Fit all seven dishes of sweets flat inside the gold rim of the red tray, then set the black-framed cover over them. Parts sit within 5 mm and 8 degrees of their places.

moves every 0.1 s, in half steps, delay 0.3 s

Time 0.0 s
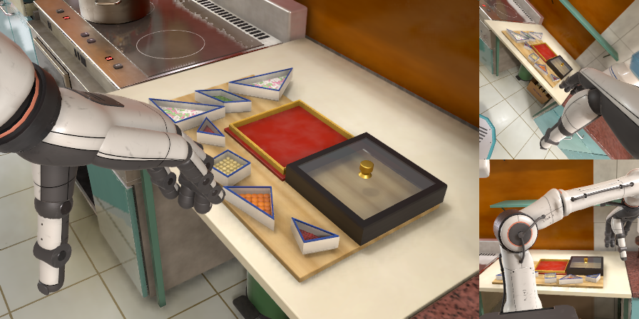C537 R471595350500600500563500578136t521485675i530648677m506649678r482650673l460647646e362555360

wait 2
Ri501500500m501500500r500485502l500497502
Ri503500500m502500500r501441491l502469509
Rm503500500r502417458l509424494
Ri502501500r503433425l510416454
Rr502471437l506449436
Rl501487453
Rr501500493l500501482
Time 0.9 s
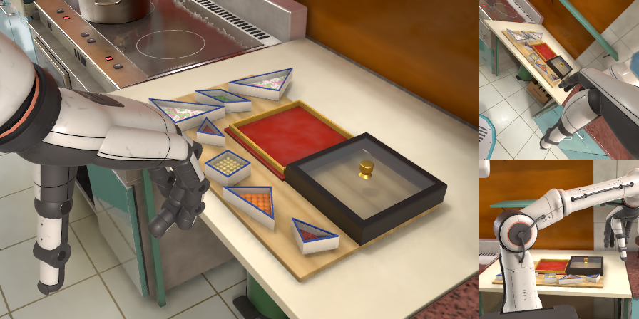C537 R471595350500600500563500578136t521485675i533649677m509649678r484561627l468567636e362555360

Ri501499500r500500497l501501493
R498500506500502500500t500506502i501494501m500494500l501501495
R496500514500506500500t500511501i500490500m500488500
R492498536500516500500t500511501i500494499m500488500
R485498561500528500500t500511500i500496498m500488500
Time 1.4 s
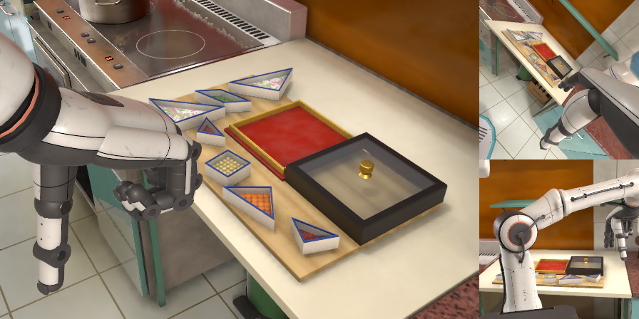C537 R471595351500600500564500577133t521488676i534639680m509645678r486557594l470555585e361555360

R480498578498534499500t500511500i500493499m500488500
R478498584499538497500t500512500i500489500m500488500
R482498568501530498500t500511500i500489500m500488500
R490498539501518498500t500511500i500489500m500488500
R497500518t500510500i500489500m500488500
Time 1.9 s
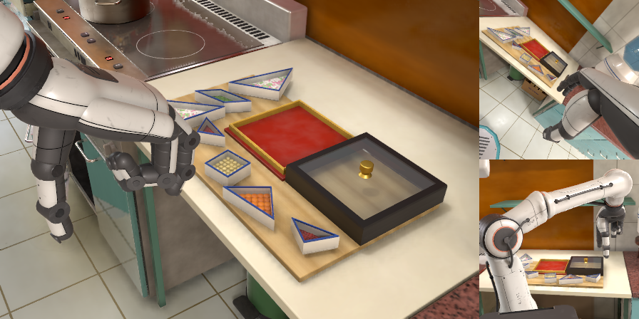C537 R467595367499600500581501559100t522505677i533628678m509626678r486557594l470555585e346557362

R500498506501502498500t500509500i500489500m500488500
Rt500509500i500488500m500488500
Rt500509500i500488500m500488500
Rt500510500i500488500m500488500
Rt500510500i500487500m500488500
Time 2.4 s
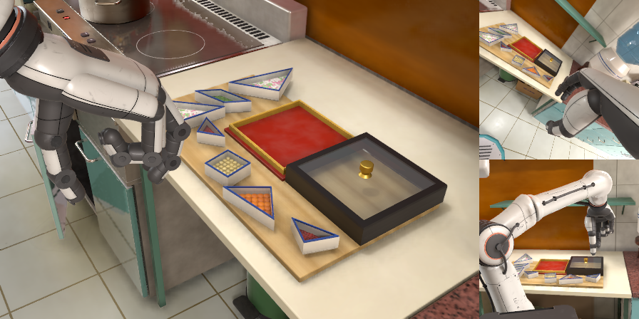C537 R466595372500600500586500551066t522521677i533610678m509606678r486557594l470555585e342559360

Rt500510500i500487500m500488500
Rt500511500i500487500m500489500 B501500500
Rt500511500i500494500m500494500 B507502500
Rt500512500i500494500m500496500 B516506500
R500502504500500500500t500505499i500496499m500496499r500501499 B527510500
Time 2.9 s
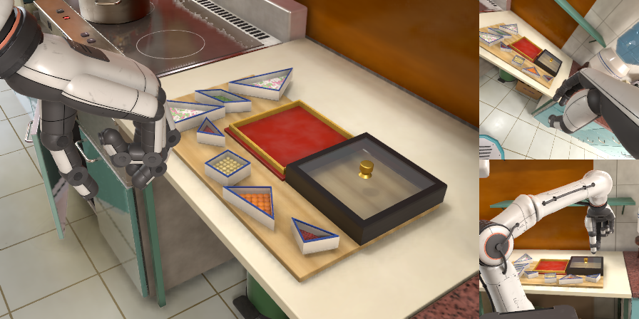C537 R466595372500600500586500552029t522537677i533589678m509587678r486557594l470555585e342559360

Rt500501500i500498500m500499500r500501500 B537514501
R502500505t500501500i500499500 B545517501
Rt501513497i499494498m500496498r500500498l501501498 B551519500
Rt500503500i500500499m500501500r501500500l501500500 B557521500
Rt499500500i500502500r500500501l500500501 B561522501
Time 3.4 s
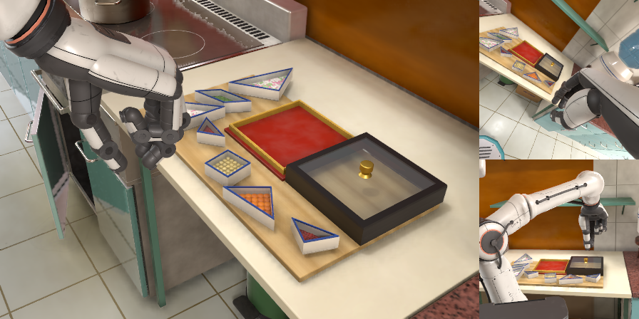C537 R471595388500600500586500552016t522546677i533583678m509583678r486557594l470555584e347559376

B562523501
B562523501
B560522501
B557521501
B551519500
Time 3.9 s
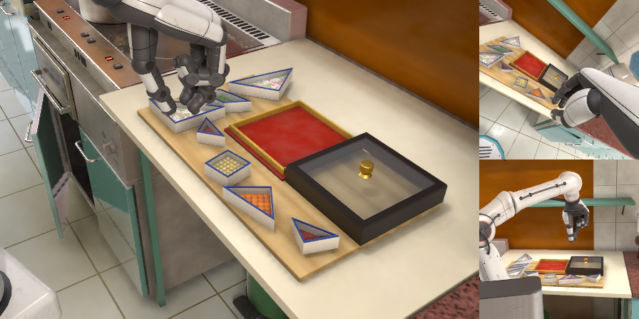C537 R483595422500600500585500552012t521550676i533583678m509583678r486557594l469555585e358559409

B545516500
B536513500
B527510501
B518507501
hold
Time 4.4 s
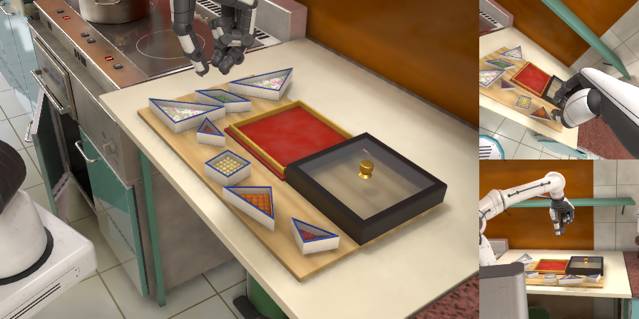C537 R492595449500600500585500552012t521550676i533583678m509583678r486557594l469555585e367559436

hold
hold
hold
hold
R501504503
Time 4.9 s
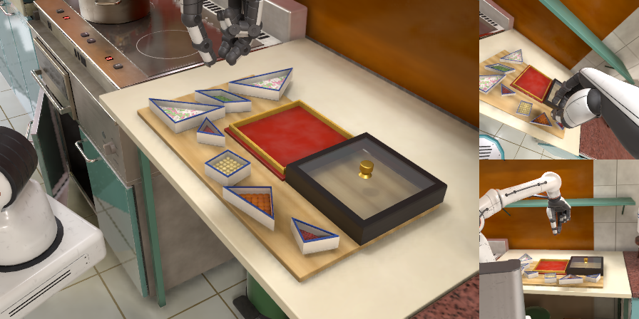C537 R493595453500600500585500552012t521550676i533583678m509583678r486557594l469555585e369559441

R501510507
R504518521500498500500
R508526538500496500500
R514534556499494502500
R516540570499492502500
R518546581500492500500
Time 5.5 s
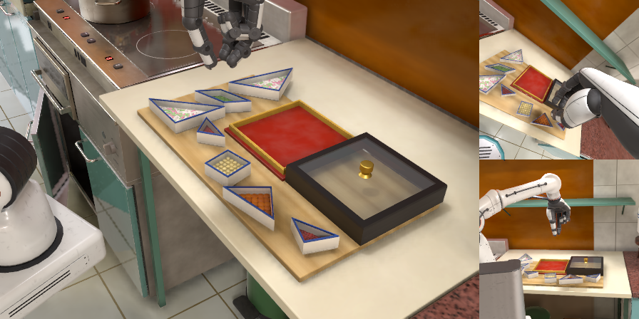C537 R494598457500600500585500553012t521550676i533583678m509583678r486557594l469555585e369558439

R516552587501492498500
R513558588500492500500
R511560587502490501500
R511560583503490499500
R509564582503492499500
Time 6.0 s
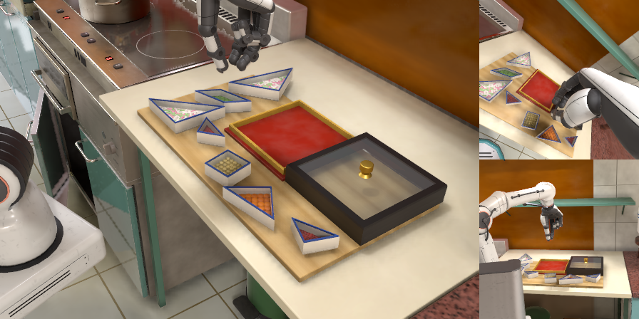C537 R498610477498600498581503559012t521550676i533583678m509583678r486557594l469555585e376557434

R507564583503492499500
R504562580502492501500
R500562578502492501500
R500562578503490499500
R498556577503490499500
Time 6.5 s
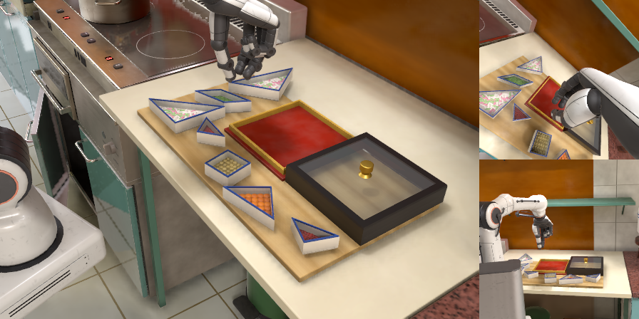C537 R500628500497600497575504566012t521550676i533583678m509583678r486557594l469555585e387555436

R497552575503492499500
R495548574502492501500
R492542570502492501500
R490536572503490499500
R489532569503490499500
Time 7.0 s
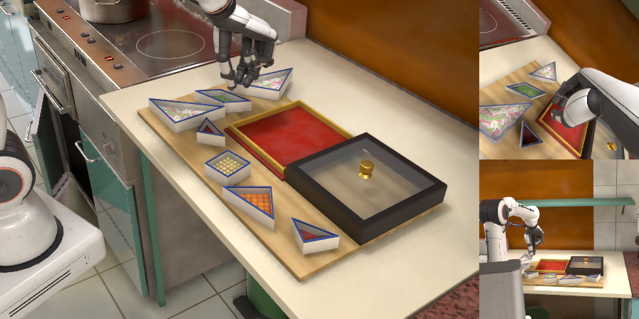C537 R500645523496600496569506572012t521550676i533583678m509583678r486557594l469555585e399555442

R487526562500492500500
R488524556500494500500
R490518544503494499500
R491516531
R493512517502498501500
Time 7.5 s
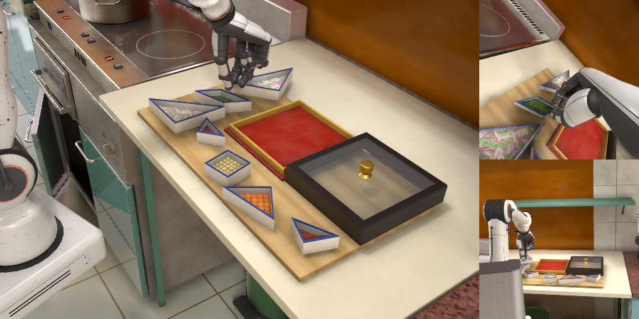C537 R497653539495600494563507577012t521550676i533583678m509583678r486557594l469555585e408557451

R497506507
hold
hold
hold
hold
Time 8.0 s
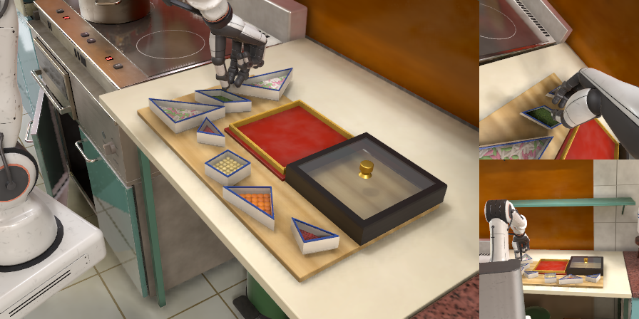C537 R495657546495600495561507579012t521550676i533583678m509583678r486557594l469555585e410558453

R499500497
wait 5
R497496497
hold
hold
hold
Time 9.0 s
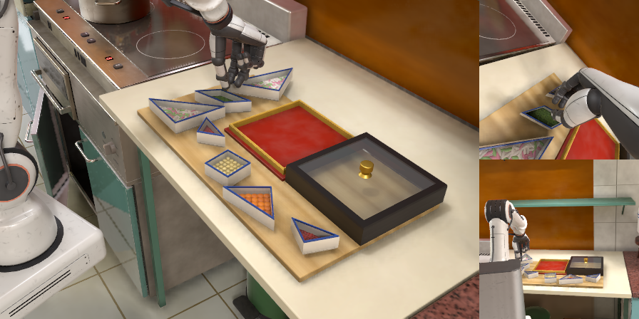C537 R495657546495600495561507579012t521550676i533583678m509583678r486557594l469555585e410558453

R496500498
R494502500
R493504501
R496508500
R498516499
R501522498
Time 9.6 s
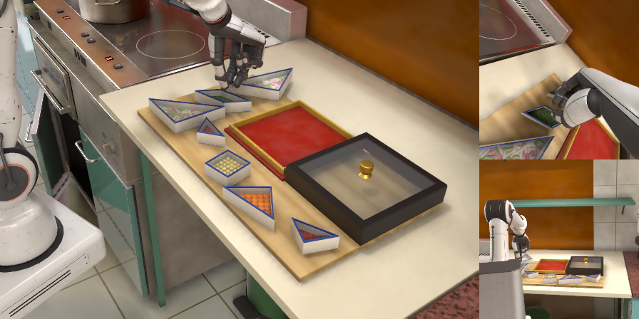C537 R494657546495600495561507579012t521550676i533583678m509583678r486557594l469555585e409558453

R501524498
R499520497
R499512497
R498506499
hold
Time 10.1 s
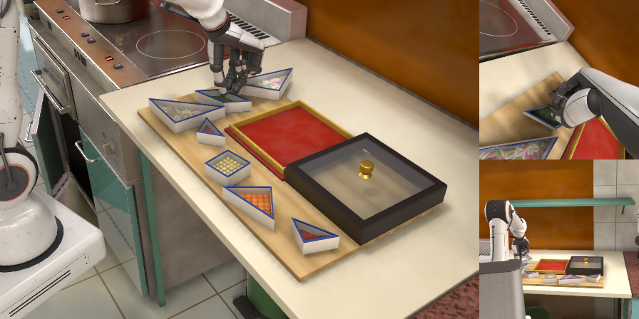C537 R494662546495600495561507579012t521550676i533583678m509583678r486557594l469555585e411558454

hold
hold
Rt500504500i501496500m500495500
hold
Ri500496501m500495500
Rt500503500i500496500m500495500
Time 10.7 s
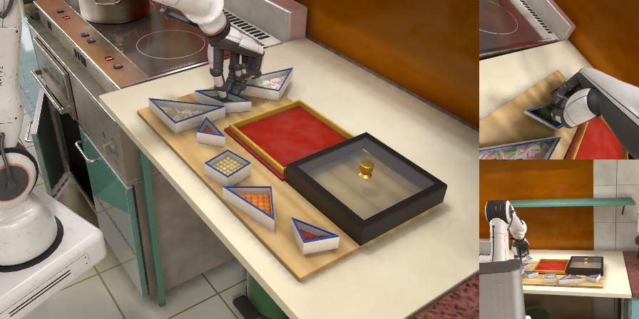C537 R494664546495600495561507579010t521551676i534582678m509582678r486557594l469555585e411558454

Rt500503501i500495500m500495500
Rt500501501i500495500m500499500
Rt501509496i498495498m500496497r500500498l501500498
Rt502521492i497492496m499492495r500500496l501501496
Rt504529487i497489494m499487493r500500496
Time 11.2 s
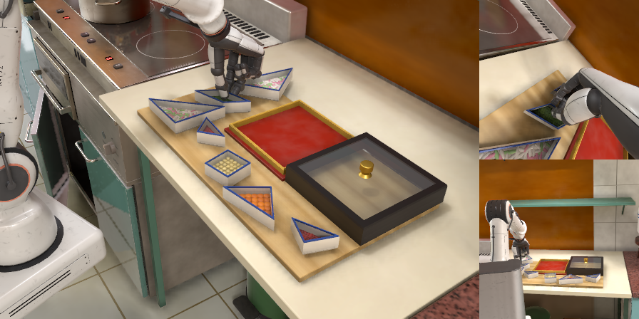C537 R494664546495600495561507579001t521553678i534575679m509576678r486557594l469555585e411558454

Rt504527489m499488494r500500496l501501496
R499494497i497487495m499487494r500500496l501501496
R499486497r500501496
R501474498t503526490r500501496l500501497
R501466498
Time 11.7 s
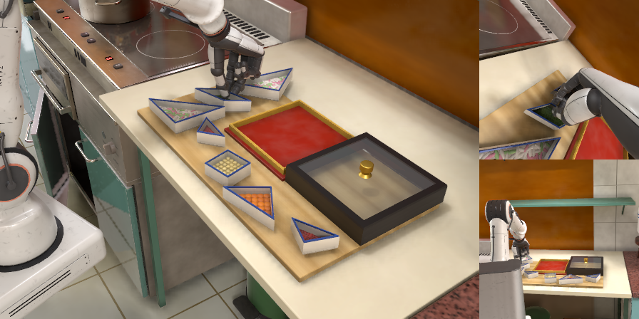C537 R494664546495600495561507579000t521557676i534575677m508575677r486557588l470557579e411558454

R500460496r500501496l500501497
R500460494
R508468482500504500500r500501497l500501497
R520482463500508500500t503526489r499501497
R531490441500512500500
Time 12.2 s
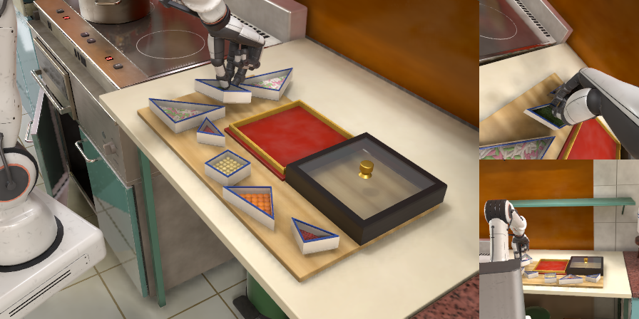C537 R494655546496600495561506579000t521556676i533575678m508575678r486559582l469558574e409557452

R540496426499516502500r499502499
R546498415499518502500
R548498410498520499500
R548500412498520499500
R548502412498520499500
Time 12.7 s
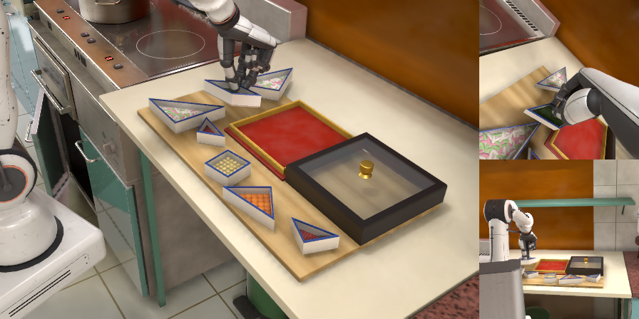C537 R505653527494600497572507569000t521557676i533575678m508575678r485560580l469559573e407556447

R545506417498518499500
R535512432498514499500
R524514454498510499500
R513512473498506499500
R505508487
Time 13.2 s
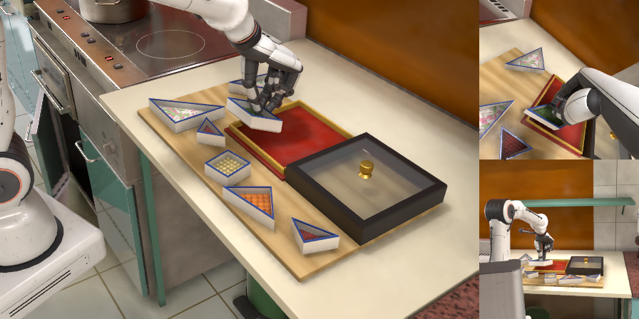C537 R516655506494600498582507557000t521557676i533575678m508575678r485560580l469559573e407556444

hold
R500498500498500499500
hold
hold
hold
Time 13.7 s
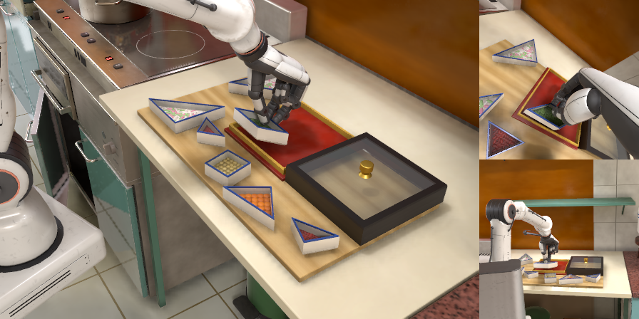C537 R518656504494600497583507555000t521557676i533575678m508575678r485560580l469559573e407556444

R497502501501498498500
R497504503503496497500
R497504501
R498506499503498499500
R498510499
R498514499
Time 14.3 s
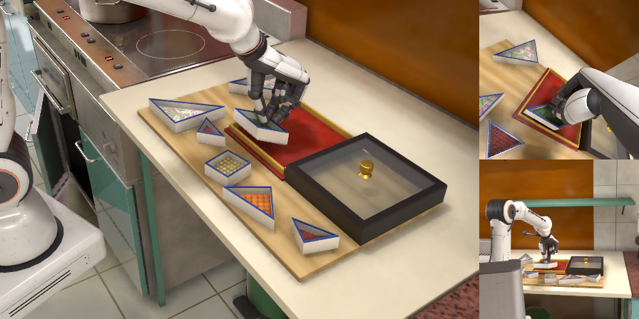C537 R518657504495600498582505557000t521557676i533575678m508575678r485560580l469559573e407556444

R498516499
R496516498
R496512498
R498506499
hold
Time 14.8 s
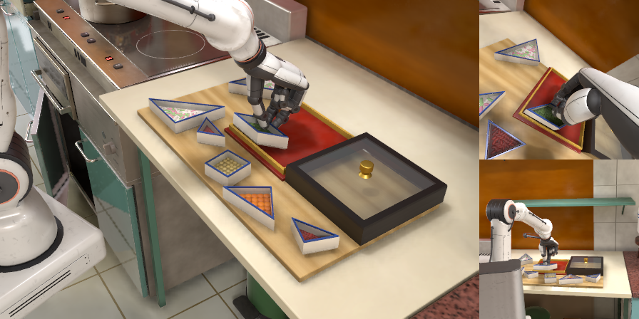C537 R518661504495600499582505557000t521557676i533575678m508575678r485560580l469559573e408556444

hold
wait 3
R498498499t501513495i499493497m500494497
Rt500499500i500499500m500499500
Ri500501500m500501500
Rt500499500i500502500m500502500
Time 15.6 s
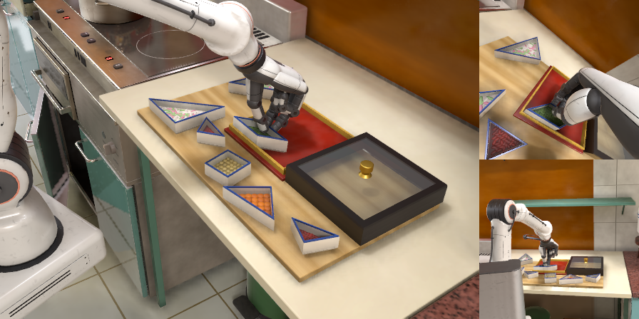C537 R517662504495600499582504557000t521556676i533575678m508575678r485560580l469559573e408556444

Rt500499500i500503500m500503500
R498496499t500498500i500503500m500503500
R498490499t500497500i500504500m500504500
R501482498t500498500i500504500m500504500r500498503l500499502
R501474498m500503500r500499505l500499505
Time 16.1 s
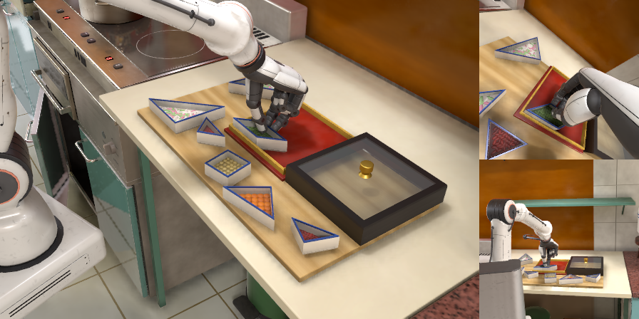C537 R517662504495600499582504557004t521553676i533578678m508578678r485560580l469559573e408556444

R498470499500502500500r500499505l501498504
R494474500500506500500t501499500m501501500r500498509l501498507
R494482500500512500500
R488492497499522502500r500499506l500501504
R484498496499530502500r500500503l501500502
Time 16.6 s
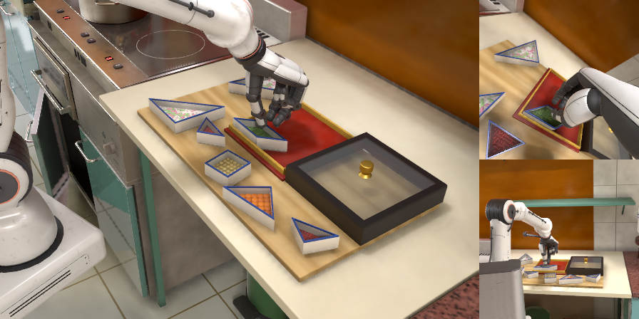C537 R517656504495600499583504556010t521551676i533583678m508582678r486559585l469557577e406556443

R482498497498534499500l501500502
R482500497498538499500
R481498499498538499500l501499501
R480500496498538499500
R480498496498538499500
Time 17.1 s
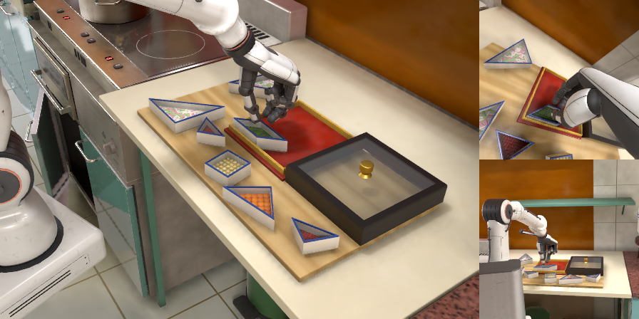C537 R514655504495600500594505534011t522550676i533583678m509583678r486557593l469556583e401555442

R482498497497536501500
R481500499497538501500
R479502498499538502500
R480502496499538502500
R480500496497538501500
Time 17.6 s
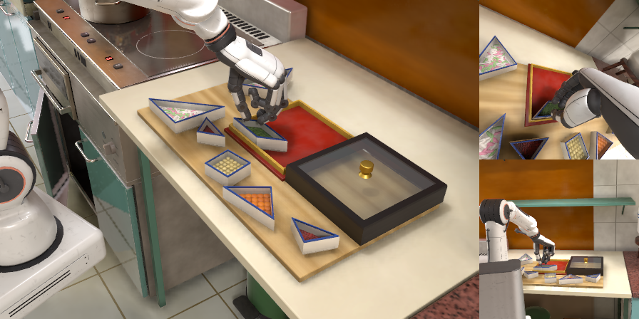C537 R509655503495600502600505499011t522550676i533583678m509583678r486557594l470556584e398555442

R479500498497538501500
R479500498499536502500
R480500496499536502500
R480500496498538504500
R481502499498538504500
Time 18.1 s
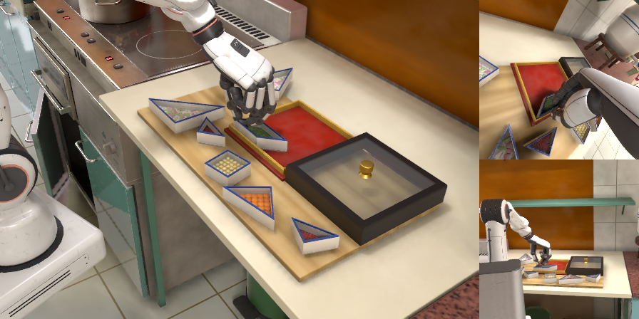C537 R503655503496600504591505460011t522550676i533583678m509583678r486557594l470556584e400555444

R479502498499538502500
R480502496499536502500
R479500498498538504500
R479500498498538504500
R479500498499538502500
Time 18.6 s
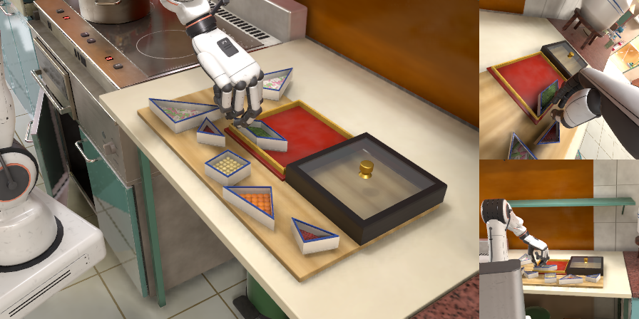C537 R498655502497600505574505433011t522550676i533583678m509583678r486557594l470556584e403556448

R480500496501536503500
R480502496501538503500
R480500496499538502500
R479500498498538504500
R481500499501536503500
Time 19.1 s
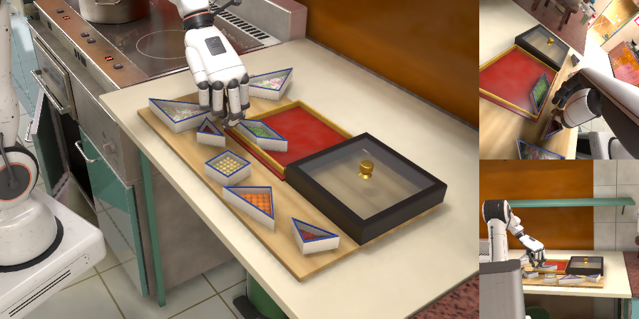C537 R493655501499600506545506411011t522550676i533583678m509583678r486557594l470556584e408557453

R480502496501536503500
R480500496501538503500
R480500496501538503500
R482500497499538502500
R480502496499536502500
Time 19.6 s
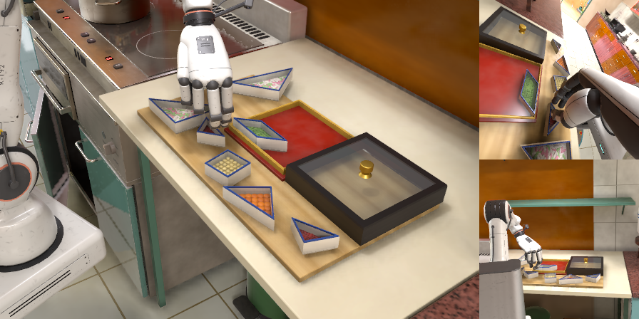C537 R488655501500600507511507401011t522550676i533583678m509583678r486557594l470556584e412559457

R484508498501530503500
R486512496502524501500
R491512496500516500500
R494510498499508502500
hold
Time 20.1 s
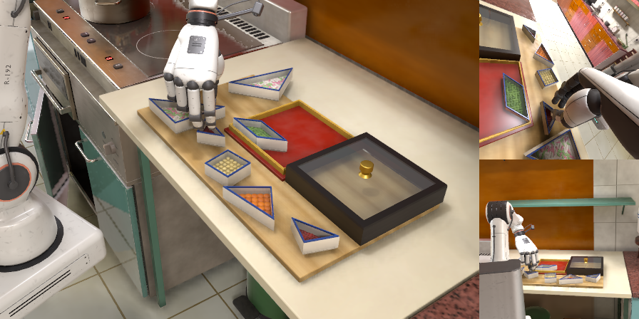C537 R484656500502600507478507403011t522550676i533583678m509583678r486557594l470556584e415560459

hold
hold
hold
hold
R498504495503500499500
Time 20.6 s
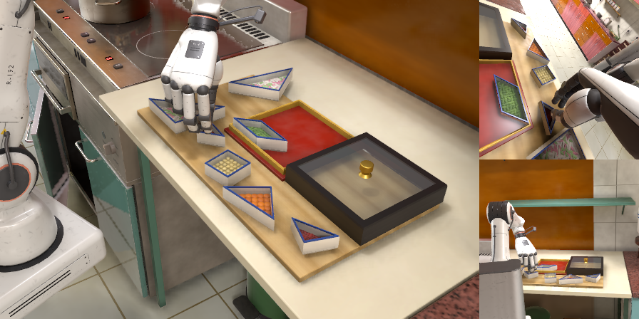C537 R483658500502600506473507404011t522550676i533583678m509583678r486557594l470556584e416560460

R497512492
R496516494
R499518497
R499520497
R499518497
R499510497
R498504499
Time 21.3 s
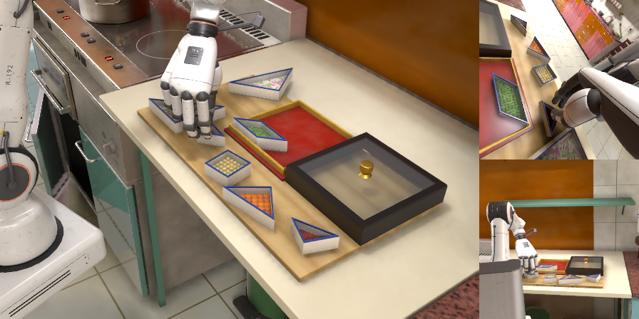C537 R482662499502600507473508404011t522550676i533583678m509583678r486557594l470556584e416560460

R498500499
hold
R501498498
hold
Rt500501500i500497500m500497500
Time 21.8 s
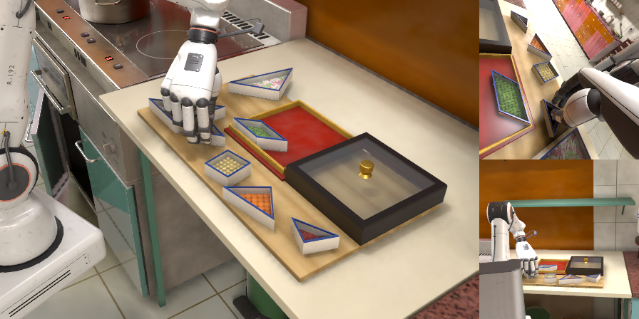C537 R482664499502600507473508404011t522550676i533583678m509583678r486557594l470556584e416561460

Rt500504500i500495500m500495500
Ri500495500
Rt500503500i500495500m500495500
Rt500503500i500495500m500495500
Rt500501500
Rt500507497i499497498m499498498r500500499l500500499
Rt501517494i498494497m499495496r500500496l500500496
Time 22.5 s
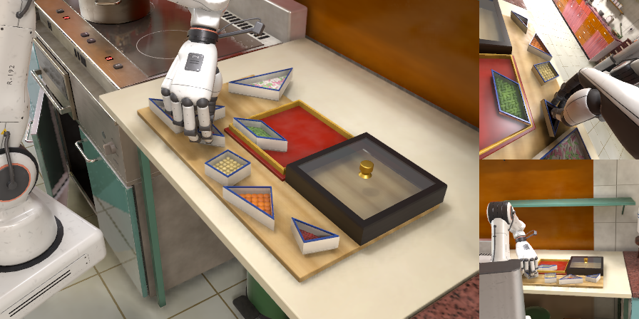C537 R482664499502600507473508404002t522553676i534577678m509577678r486557594l470556584e416561460

Rt502523492i498491496m499491495l501501496
R501490498500498500500i498490496r500500496l501501496
R501480498500494500500i497489496m499490495r500500496l501501497
R504468500500488500500r500501496l501501497
R511460500500480500500r500501496l500501497
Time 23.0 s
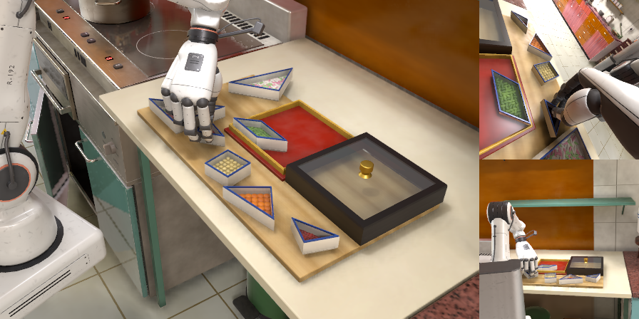C537 R482664499502600507473508404000t521556676i534575678m509576677r486557590l470556580e416561460

R515456500500470500500r500501496l500501497
R515456500501466498500
R516462502501464498500r500501496l500501497
R519472501498462499500
R519484501498462499500
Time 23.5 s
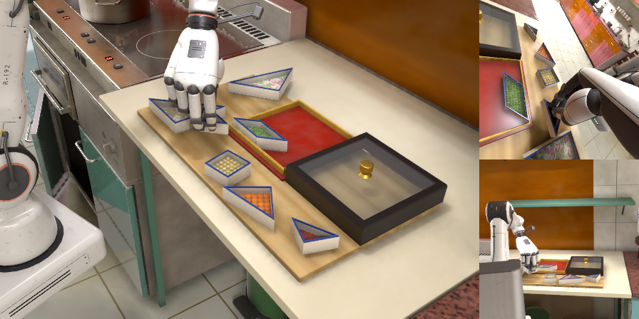C537 R485655500500600508491508401000t521556676i533575678m509576677r486558584l470558575e412559457

R516494502501464498500r499502499l500501499
R517498501501464498500
R517500501501462498500
R517498501501462498500r500502499
R517498501501462498500
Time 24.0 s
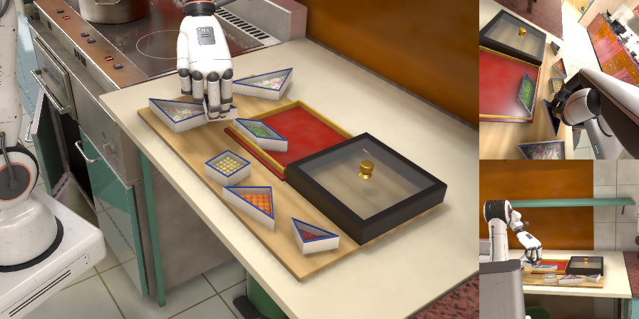C537 R490650500498600507526508404000t521556676i533575678m509576677r486559580l469560572e408557453

R517498501501464498500
R517498501501464498500
R517498501501464498500
R519498501501464498500
R517498501501464498500
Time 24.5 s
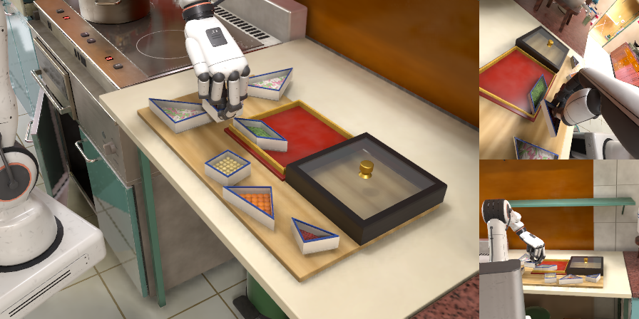C537 R495650501495600506559508420000t521556676i533575678m509576677r486561579l469560572e404556449

R517498501501462498500
R516498502501462498500
R516500502501464498500
R519498501503464499500
R517498501503464499500
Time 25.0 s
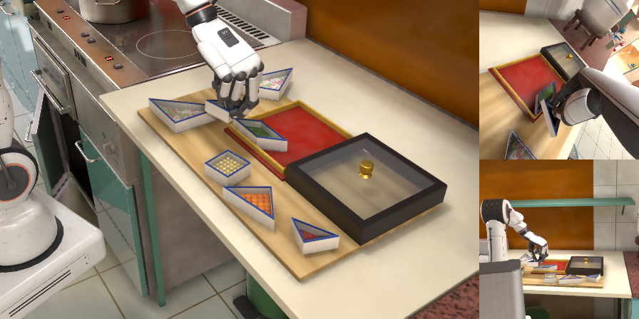C537 R500650502494600504584507446000t521556676i533575678m509576677r486561579l469560572e400555444

R517498501501464498500
R517498501501462498500
R517500501503464499500
R517500501503464499500
R516498502503464499500
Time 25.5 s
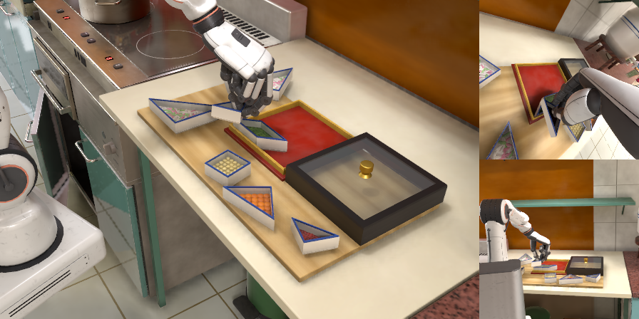C537 R505650503493600501598507482000t521556676i533575678m509576677r486561579l469560572e398555442

R518498503503464499500
R519498501503464499500
R517498501503464499500
R517498501501462498500
R516500502501462498500
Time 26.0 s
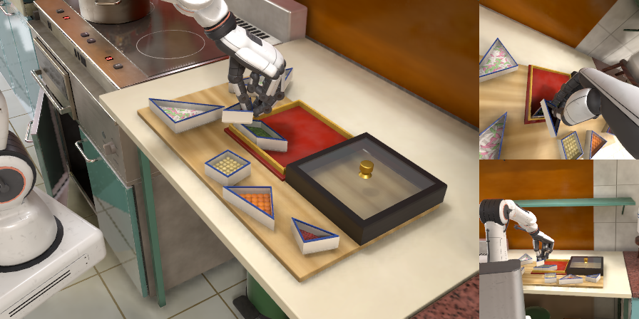C537 R510650504493600499599507513000t521556676i533575678m509576677r486561579l469560572e398555441

R518500503502464501500
R519498501502464501500
R517498501502462501500
R516498502503462499500
R516500502502464501500
